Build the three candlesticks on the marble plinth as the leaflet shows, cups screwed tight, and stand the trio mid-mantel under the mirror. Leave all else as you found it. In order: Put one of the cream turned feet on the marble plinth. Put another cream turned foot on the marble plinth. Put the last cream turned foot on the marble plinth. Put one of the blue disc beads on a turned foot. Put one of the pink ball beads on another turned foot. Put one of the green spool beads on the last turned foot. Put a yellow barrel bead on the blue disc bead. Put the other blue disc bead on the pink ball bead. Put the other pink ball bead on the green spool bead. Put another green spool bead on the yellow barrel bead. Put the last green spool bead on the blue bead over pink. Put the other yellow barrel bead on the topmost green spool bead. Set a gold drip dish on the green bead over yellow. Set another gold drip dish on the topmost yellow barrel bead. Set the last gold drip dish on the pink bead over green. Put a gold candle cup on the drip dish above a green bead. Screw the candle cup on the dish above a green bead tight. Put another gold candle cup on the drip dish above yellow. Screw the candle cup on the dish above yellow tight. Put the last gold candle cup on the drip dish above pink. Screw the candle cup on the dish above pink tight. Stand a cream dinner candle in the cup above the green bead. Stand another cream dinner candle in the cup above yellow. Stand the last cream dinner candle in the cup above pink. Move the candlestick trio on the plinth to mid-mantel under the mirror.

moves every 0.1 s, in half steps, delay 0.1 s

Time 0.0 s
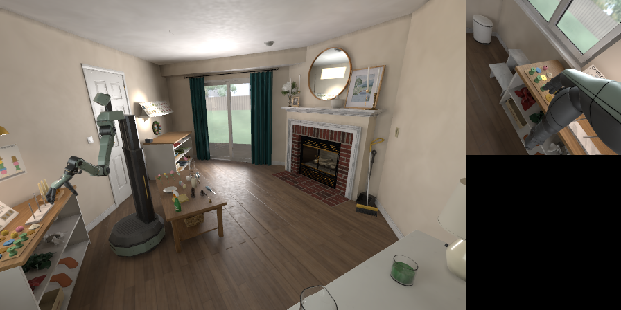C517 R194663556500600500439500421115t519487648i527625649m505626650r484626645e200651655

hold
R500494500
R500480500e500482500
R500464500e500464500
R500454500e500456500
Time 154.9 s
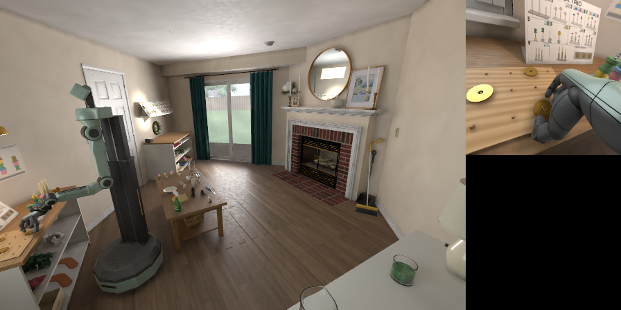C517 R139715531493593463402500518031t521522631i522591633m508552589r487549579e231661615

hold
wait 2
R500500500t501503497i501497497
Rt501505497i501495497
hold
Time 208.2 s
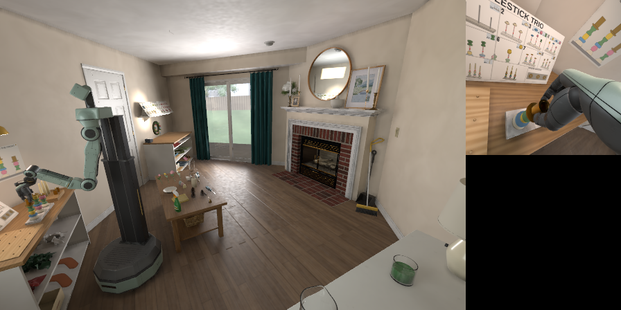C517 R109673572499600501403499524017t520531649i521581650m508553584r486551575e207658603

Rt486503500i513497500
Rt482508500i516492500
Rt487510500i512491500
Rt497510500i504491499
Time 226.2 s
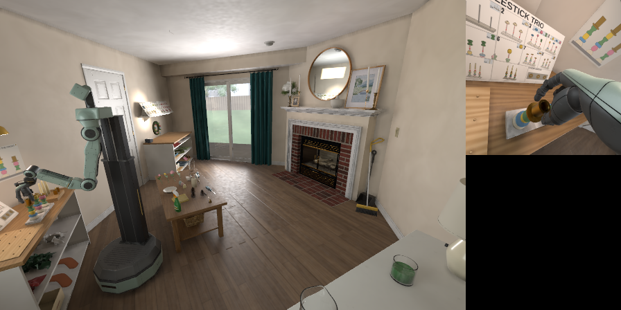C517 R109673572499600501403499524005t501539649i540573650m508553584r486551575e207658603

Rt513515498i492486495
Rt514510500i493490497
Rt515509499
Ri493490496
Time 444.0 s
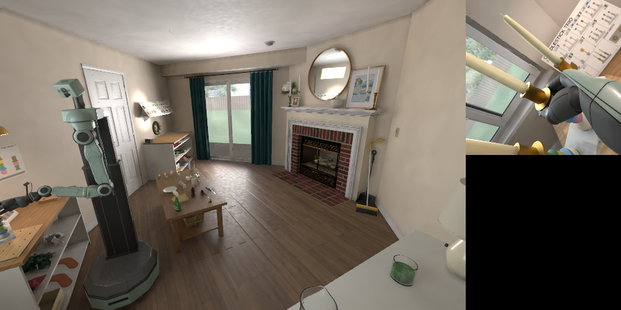C517 R136653495485509402404522517000t518551646i530567648m507566648r486553568e251660584

B508500517
B509500516
B508500516
B507500516
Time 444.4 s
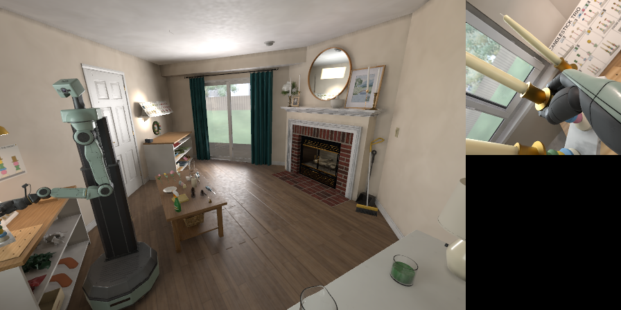C517 R143653487490509401403522512000t518551646i530567648m507566648r486553568e253660582

B507500514
B506500512
B505500510
B504500508
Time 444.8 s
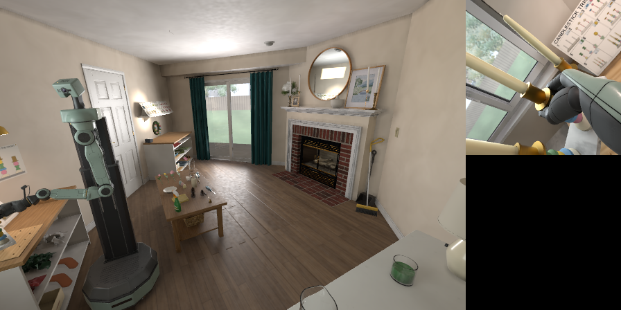C517 R148653481494509401403522508000t518551646i530567648m507566648r486553568e255660580

B503500506
hold
B501500502
B501500502
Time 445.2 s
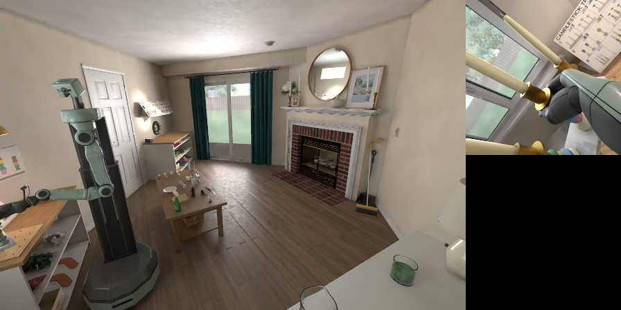C517 R151653478496509400403522506000t518551646i530567648m507566648r486553568e256660579

B502500505
B504500508
B505500510
B506500512
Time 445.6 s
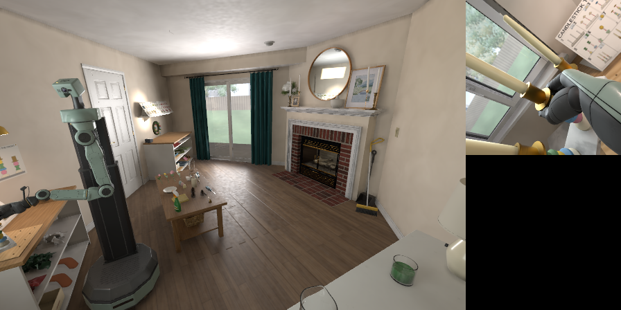C517 R153653476497509400403522504000t518551646i530567648m507566648r486553568e257660578

B507500514
B508500515
B508500516
B508500517
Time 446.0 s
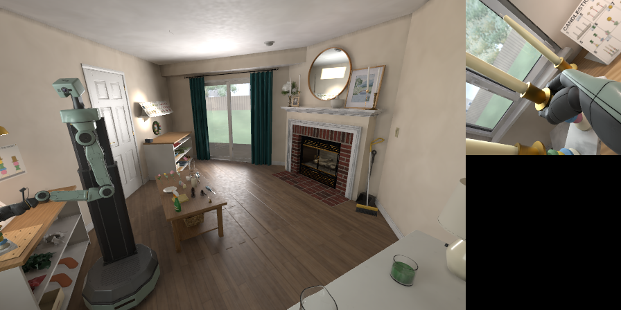C517 R159653470502509400402522500000t518551646i530567648m507566648r486553568e258660576

B508500517
B508500516
B507500515
B507500514
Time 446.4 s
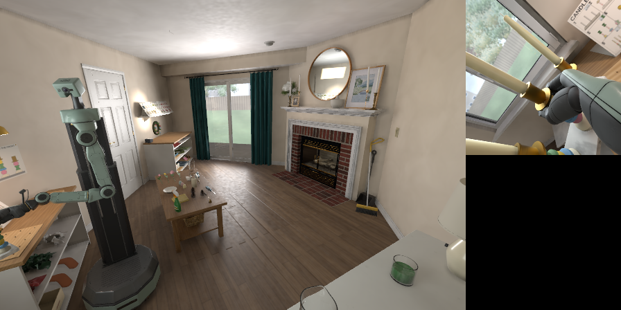C517 R167653463507509401403522495000t518551646i530567648m507566648r486553568e261660574

B506500512
B505500510
B504500508
B503500505
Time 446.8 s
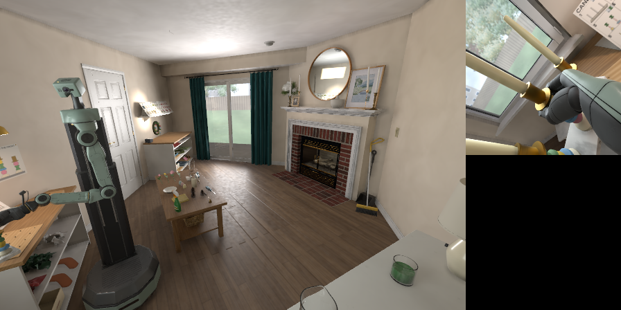C517 R173653458510509401403522492000t518551646i530567648m507566648r486553568e263660573

B501500502
B500500501
B501500503
B503500505
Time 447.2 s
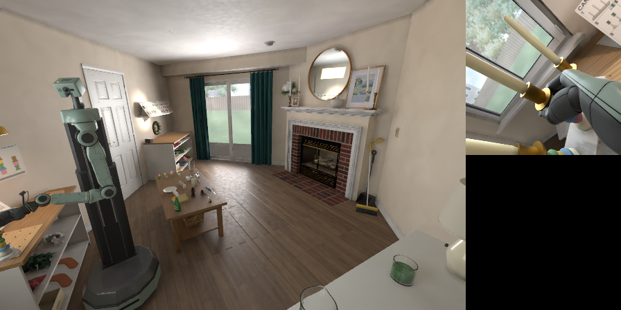C517 R174653457511509401403522491000t518551646i530567648m507566648r486553568e263660572

B504500508
B505500510
B506500512
B507500514
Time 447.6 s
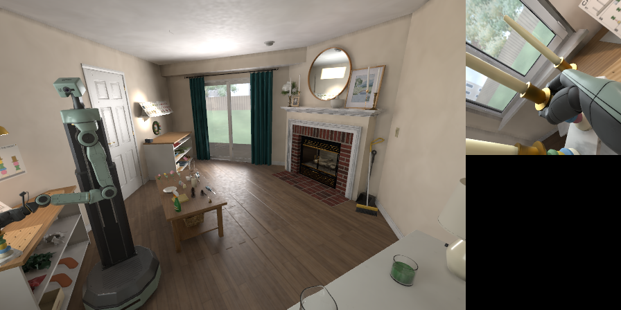C517 R179653454514509401403522489000t518551646i530567648m507566648r486553568e264660571

B507500516
B508500517
B508500517
B508500516
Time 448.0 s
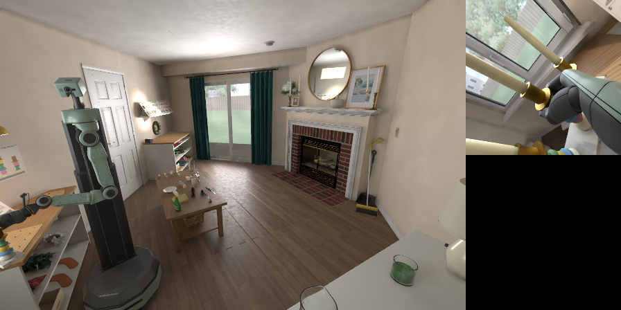C517 R187653448518509402404522484000t518551646i530567648m507566648r486553568e267660570

B508500516
B508500515
B507500514
B506500512
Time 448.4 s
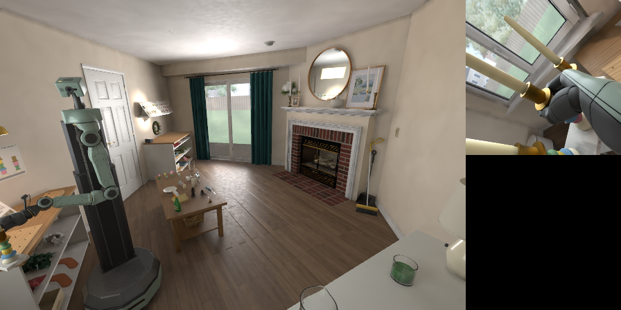C517 R196653443523509403405522479000t518551646i530567648m507566648r486553568e269660568

B505500510
B504500507
B502500505
hold
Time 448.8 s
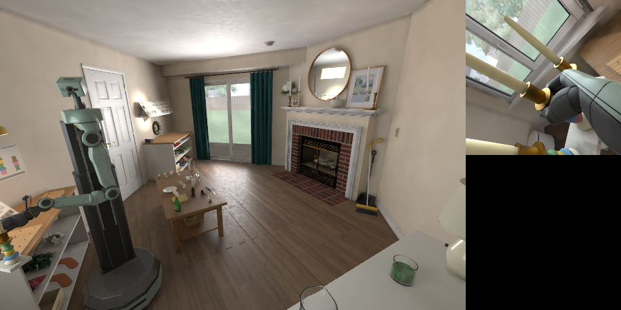C517 R201653440526509404405522477000t518551646i530567648m507566648r486553568e271660567

B501500501
B502500502
B503500505
B504500508
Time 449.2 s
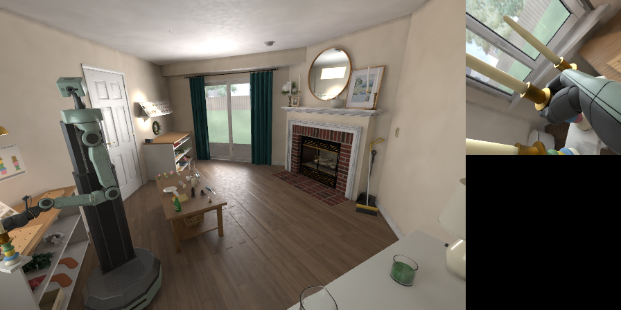C517 R202653439526509404405522476000t518551646i530567648m507566648r486553568e272660567

B505500511
B506500513
B507500514
B507500515
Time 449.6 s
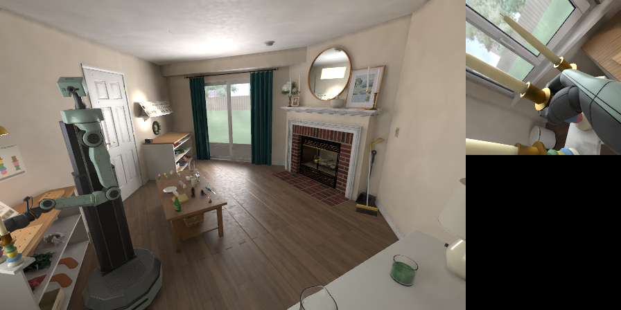C517 R208653436530509405406522473000t518551646i530567648m507566648r486553568e273660566

B508500517
B508500517
B508500517
B508500516
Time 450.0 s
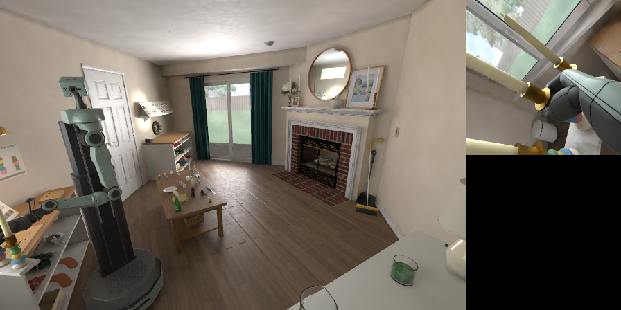C517 R218653431534509406408522468000t518551646i530567648m507566648r486553568e276660564

B507500515
B506500513
B506500512
B505500510
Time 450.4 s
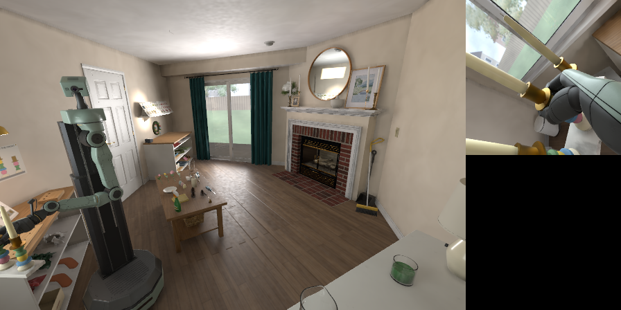C517 R226653428538509408409522464000t518551646i530567648m507566648r486553568e279660563

B504500507
B503500504
hold
B500500502
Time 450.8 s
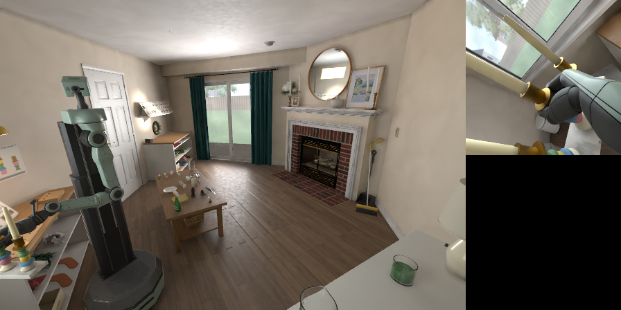C517 R230653426540509409410522462000t518551646i530567648m507566648r486553568e280660563

B501500503
B503500506
B504500508
B505500511
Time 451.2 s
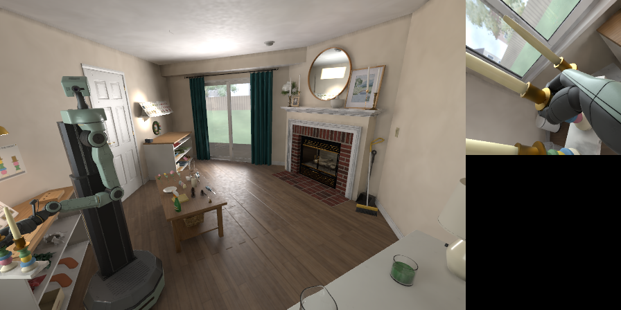C517 R232653426541509409411522461000t518551646i530567648m507566648r486553568e281660563

B506500513
B507500515
B508500516
B508500516
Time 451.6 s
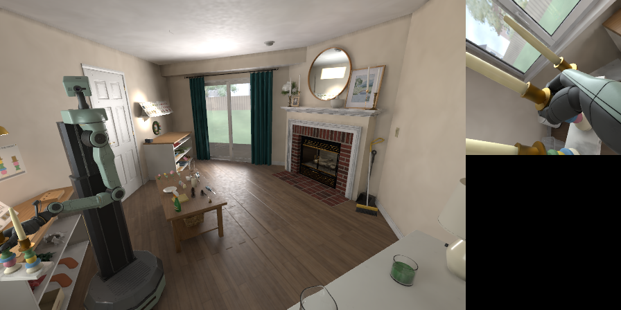C517 R240653423545509411412522458000t518551646i530567648m507566648r486553568e283660562

B508500516
B508500517
B508500516
B508500515
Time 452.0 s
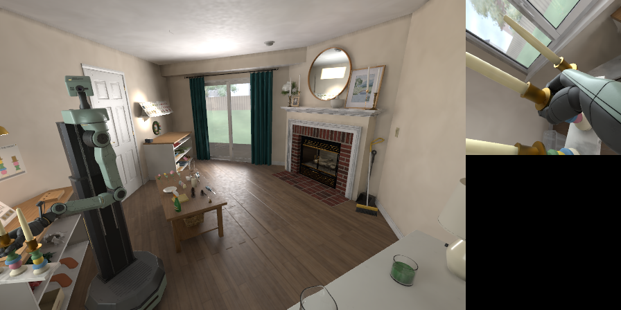C517 R251653420550509414414522453000t518551646i530567648m507566648r486553568e286660561

B507500513
B505500512
B504500509
B504500507
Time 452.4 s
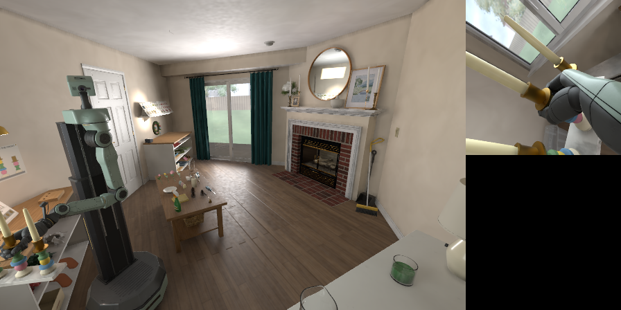C517 R259653418553509416416522450000t518551646i530567648m507566648r486553568e289660560

B503500504
hold
B500500501
B501500502
